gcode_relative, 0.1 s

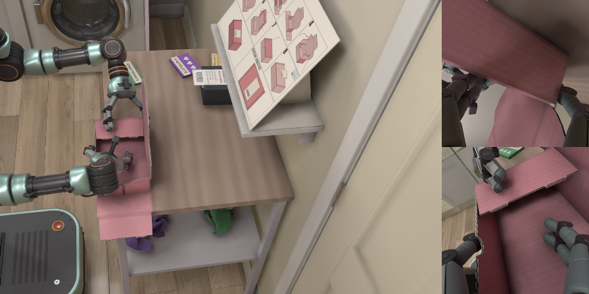R 381 -14 838, 6 80 -59, 93 -26 -26, 82, tips 0 -51 146, 12 49 147, -12 49 146. L 443 66 869, 10 -87 -49, 90 29 -33, 104, tips 0 62 145, 12 -59 147, -12 -60 147. Base. Camera 421 -941 1967, 20 62 -76, 98 -19 10

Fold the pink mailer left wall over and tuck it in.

T1 G91 G1 X0.0 Y0.0 Z0.0 A0.0 B0.0 C0.0 S87.5
T2 G91 G1 X2.1 Y3.4 Z-1.2 A1.5 B0.6 C3.0 S100.5
